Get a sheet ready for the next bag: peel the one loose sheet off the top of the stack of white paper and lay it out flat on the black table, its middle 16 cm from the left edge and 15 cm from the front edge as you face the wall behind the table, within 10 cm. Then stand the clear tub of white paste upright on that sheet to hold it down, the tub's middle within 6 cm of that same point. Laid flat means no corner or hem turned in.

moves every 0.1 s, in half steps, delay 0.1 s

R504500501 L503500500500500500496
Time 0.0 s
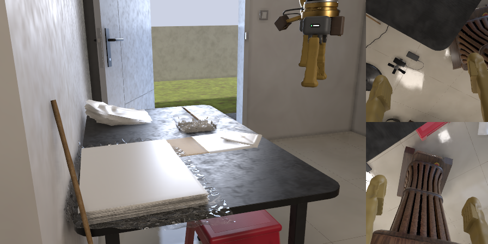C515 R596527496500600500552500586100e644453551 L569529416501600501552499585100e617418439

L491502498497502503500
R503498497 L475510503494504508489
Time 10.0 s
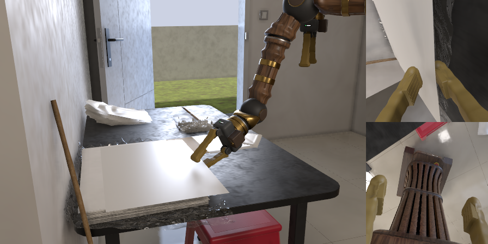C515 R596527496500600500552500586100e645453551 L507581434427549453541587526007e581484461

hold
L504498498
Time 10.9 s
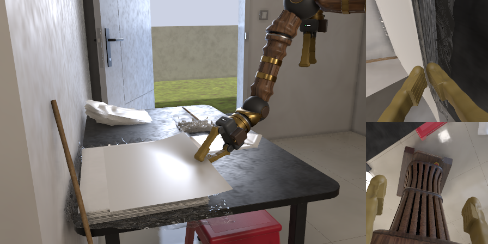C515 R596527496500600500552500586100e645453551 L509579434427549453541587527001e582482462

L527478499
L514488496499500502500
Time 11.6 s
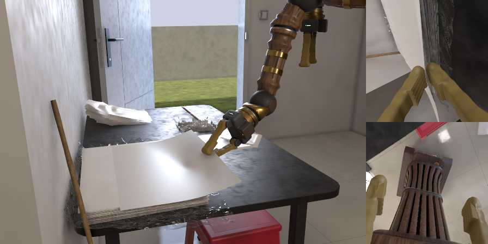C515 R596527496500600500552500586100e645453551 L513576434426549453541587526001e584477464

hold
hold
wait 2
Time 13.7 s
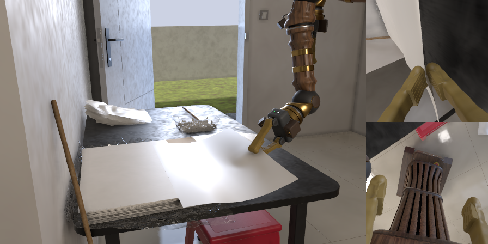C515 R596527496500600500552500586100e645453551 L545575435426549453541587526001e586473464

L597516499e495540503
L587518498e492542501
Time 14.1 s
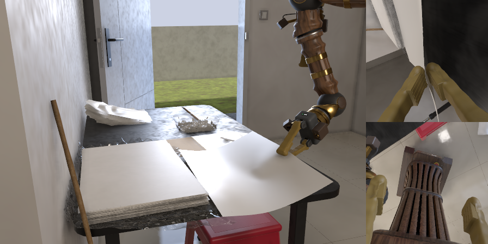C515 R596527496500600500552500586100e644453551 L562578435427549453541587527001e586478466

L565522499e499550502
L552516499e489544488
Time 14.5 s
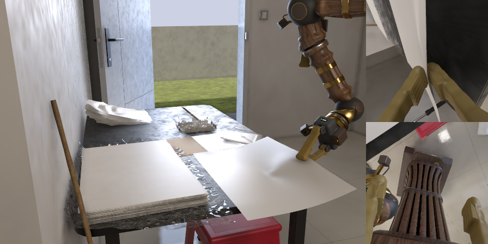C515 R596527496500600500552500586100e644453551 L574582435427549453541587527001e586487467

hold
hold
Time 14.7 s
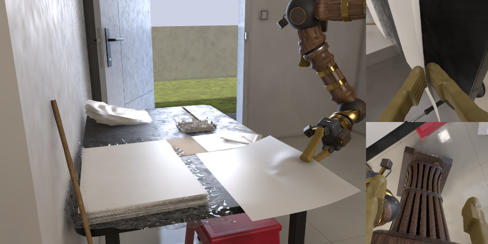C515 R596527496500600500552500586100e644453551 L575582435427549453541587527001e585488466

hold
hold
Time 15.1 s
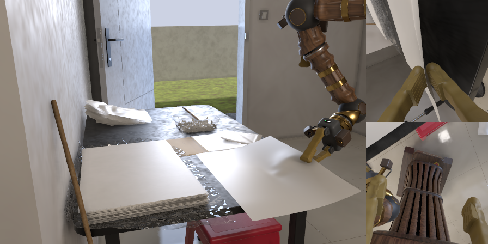C515 R596527496500600500552500586100e644453551 L575583435427549453541587527001e584489465

R546498551 L506498499
R561498568
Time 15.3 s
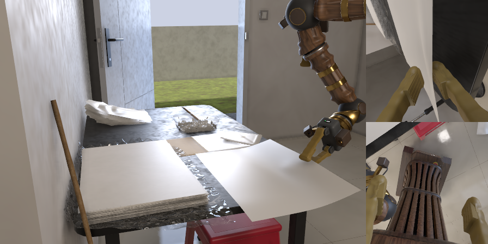C515 R599527499500600500552500586100e646453553 L575582435427549453541587527019e584489465

R569498580
R574498584 L506500499
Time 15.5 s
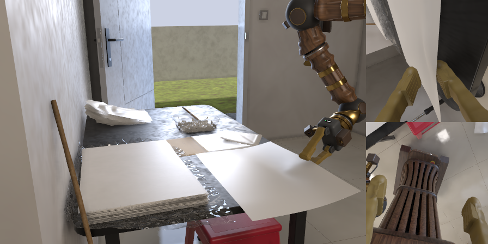C515 R604527505500600500552500586100e650452559 L576582435427549453541587527020e585489466

R576498588 L523498506
R577498586 L540492515
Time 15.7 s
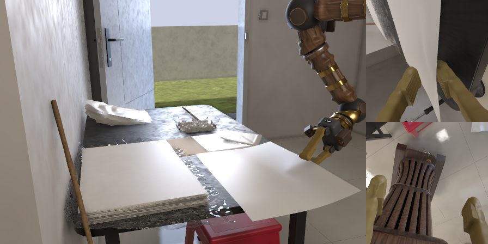C515 R610527513500600500552500586100e657452566 L576582435427549453541587527020e585489466

R578498587 L540472517
R577498586 L525452520
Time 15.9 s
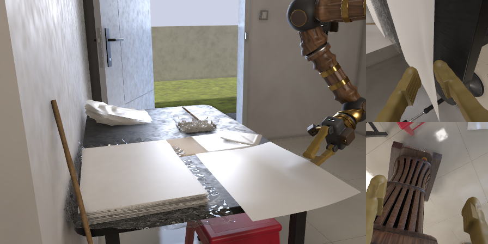C515 R617527521500600500552501586100e665452573 L580582437427549453541587527020e586489467

R571498581 L494442545508508496500
R563498572 L468444574516516493500e490404474
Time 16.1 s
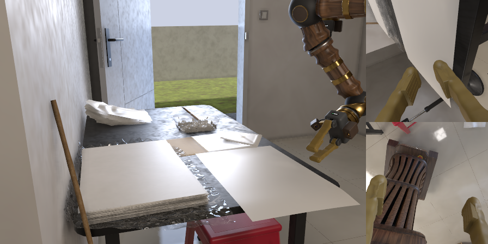C515 R624527529500600500552501586100e675453579 L581577439427549453541587527020e587486468

R549498553 L449452600523522488500
R533498535 L443462611524524486504
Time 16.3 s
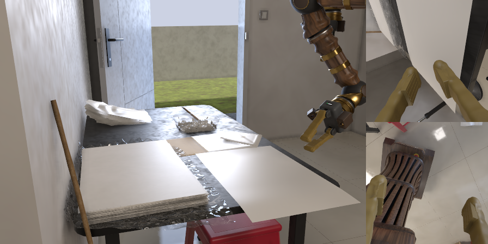C515 R629527535500600500552501586100e683455584 L578572446426554460545584529020e587478468

R517498517 L442472615528528484500
L443480616531530484505
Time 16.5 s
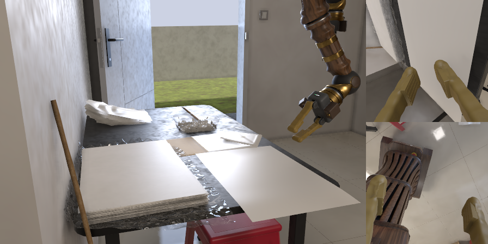C515 R631527538500600500552500586100e689457586 L573569457426560470551580532024e587469464

L443484616532532483500e475458446
L443486616532532483503e470472445
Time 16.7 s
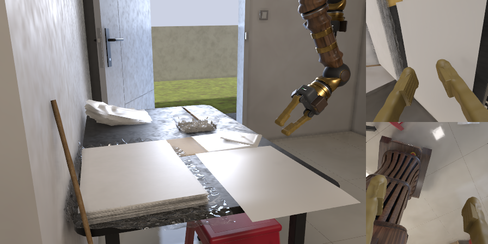C515 R632527539500600500552500586100e690457586 L567568467427566482558574534027e586463461

L445486615532532483500e469486446
L445486615532532483503e469496449
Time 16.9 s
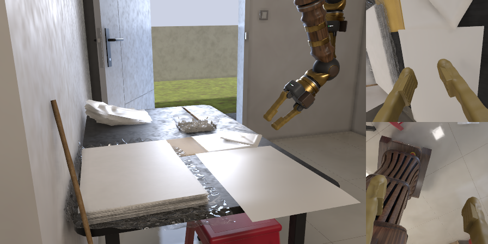C515 R632527539500600500552500586100e690457586 L562567478430571496565567535030e584459456

L446486616532532483500
L446488616532532483503
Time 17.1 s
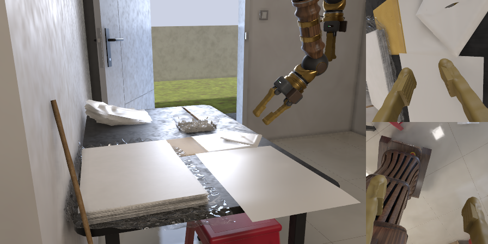C515 R632527539500600500552500586100e690457586 L557565488434574509572560534033e582457452

L446490616534532481500
L446494613534532481500
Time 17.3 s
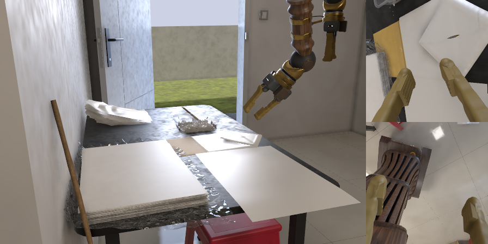C515 R632527539500600500552500586100e690457586 L552564499439576522578553533036e580457448

L446500613531530484500
L446506613528526484500
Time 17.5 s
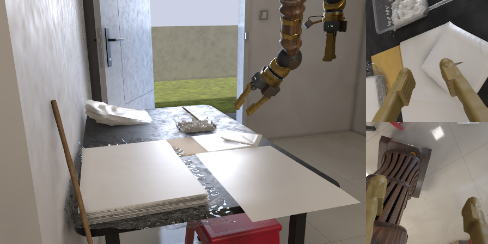C515 R632527539500600500552500586100e690457586 L547564509446577535584545530036e577458444

L447512612524524486500
L452516603521522486500
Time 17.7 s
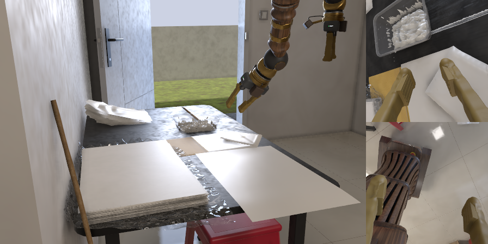C515 R632527539500600500552500586100e690457586 L542564520453576545588539526036e575463443

L464518579517518488500
L477514553514512493500
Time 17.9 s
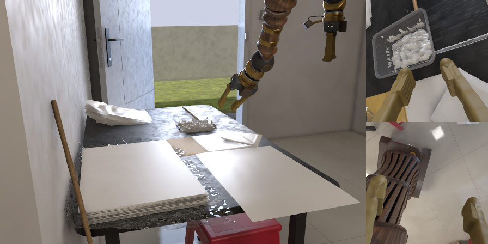C515 R632527539500600500552500586100e690457586 L537565529459575552591534523036e575468446

R504498498 L491510526508506496500
L499508507
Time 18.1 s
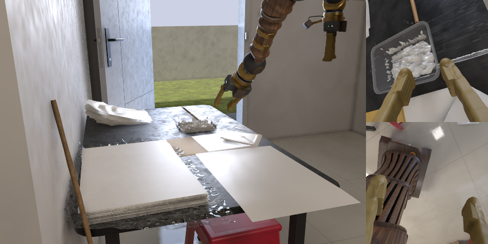C515 R632527539500600500552500586100e690457586 L535566534462573557593532520036e575471448

hold
hold
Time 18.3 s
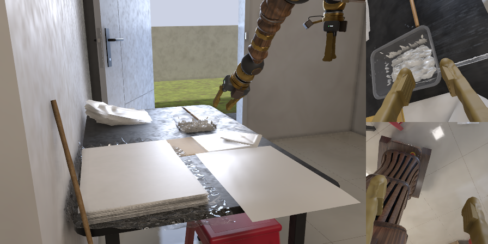C515 R632527539500600500552500586100e690457586 L535566535463573558593531520036e575473449

hold
hold
hold
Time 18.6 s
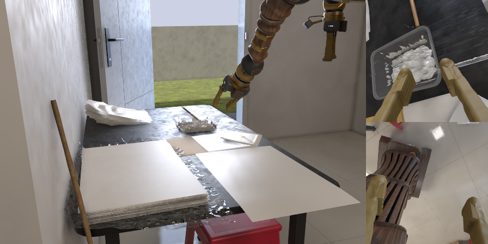C515 R632527539500600500552500586100e690457586 L535566535463573558593531520036e574473448

R503498497
R504496495 L506506489
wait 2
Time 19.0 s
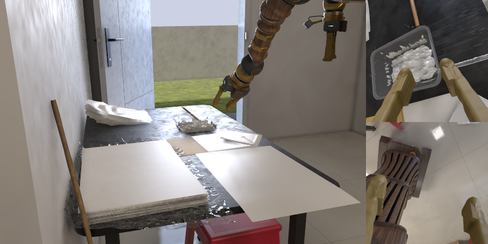C515 R632527539500600500552500586100e690457586 L535566535463573558593531520036e574474448

hold
L503516503498498499500
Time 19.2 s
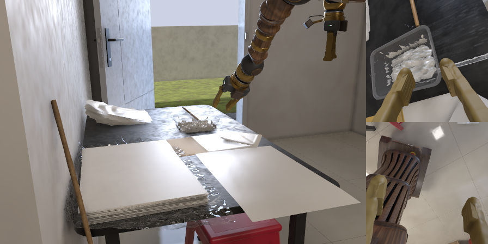C515 R632527538500600500552500586100e690457586 L535566535463573558593531520036e574474448

L500528516
L498542527498498499500
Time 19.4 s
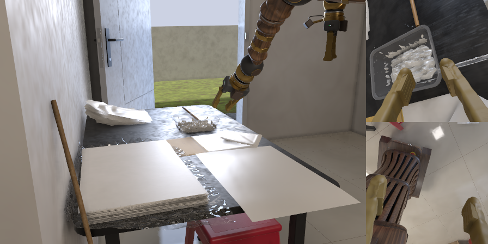C515 R632527538500600500552500586100e690457586 L534568536463573557593531521036e575474449

L497548529498498499500
L498550522
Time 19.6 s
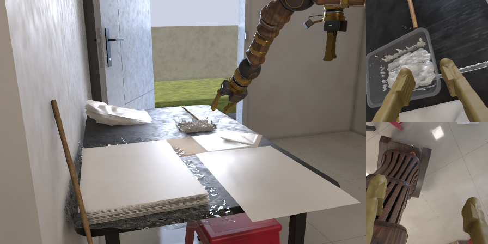C515 R632527539500600500552500586100e690457586 L533571540463573557593531521036e577477454

L499546514500498500500
L502542504
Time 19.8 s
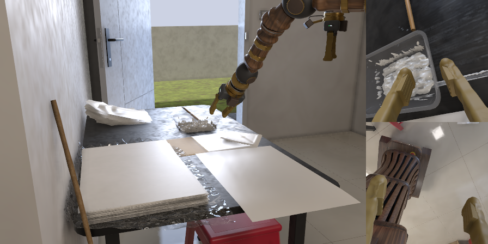C515 R632527539500600500552500586100e690457586 L532576543463574557593530521036e580481459

L504534498500498500464
L508522491
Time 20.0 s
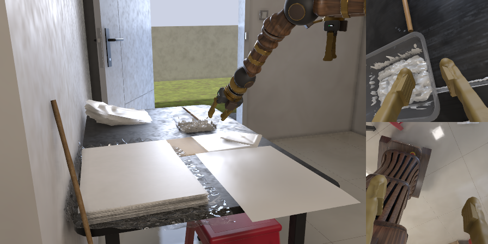C515 R632527538500600500552500586100e690457586 L531579545463574557593530521036e583485463

hold
L512506479
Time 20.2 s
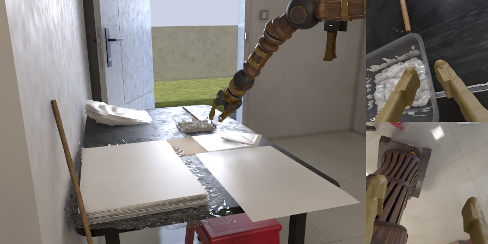C515 R632527539500600500552500586100e690457586 L530581547463574557593530521013e585488466

hold
hold
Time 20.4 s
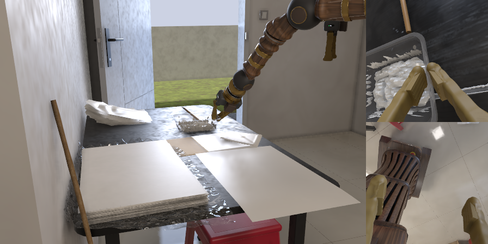C515 R632527538500600500552500586100e690457586 L530581547463574557593530521002e586488467

hold
hold
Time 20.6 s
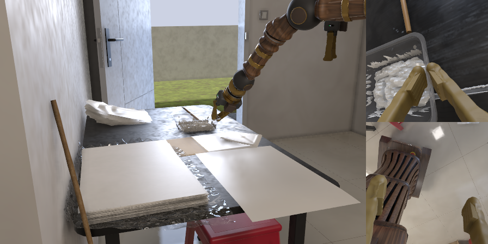C515 R632527538500600500552500586100e690457586 L530581547463574557593530522001e586488467

L513500477
L513484477
L513466477
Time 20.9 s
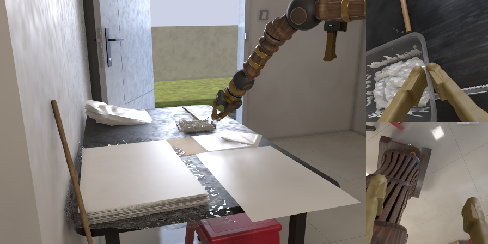C515 R632527538500600500552500586100e690457586 L530581547463574557593530522001e586488467

L511452478
L511452478
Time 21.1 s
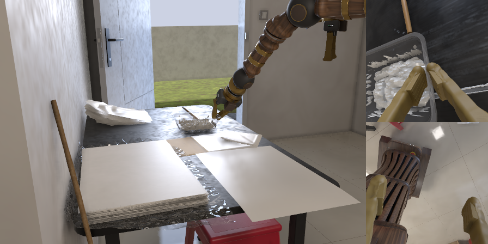C515 R632527539500600500552500586100e690457586 L531578547463574557593530521001e586486467

L509470479
hold
